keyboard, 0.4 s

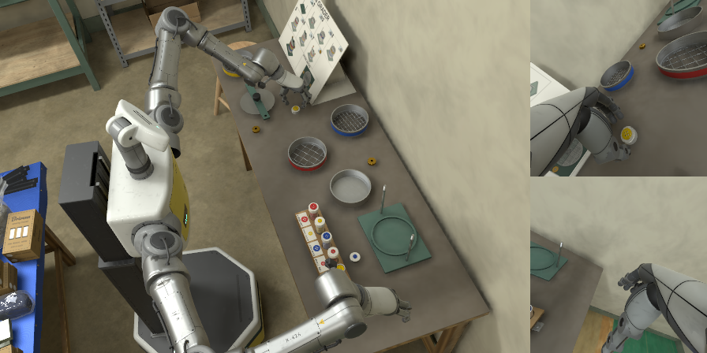R 146 1294 487, 0 100 0, 99 0 10, 104, tips 9 -10 133, 25 112 135, 7 113 135, -11 113 131. L -40 1553 1440, 0 100 0, -98 0 18, 47, tips 13 -19 134, 26 -82 136, 7 -83 135, -11 -44 71. Base. Camera 1597, -8 81 58, 99 10 0

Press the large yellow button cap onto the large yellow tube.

L> a1 f23 s1 x23 thumb 2 -12 1 index 0 15 0 middle 0 11 1
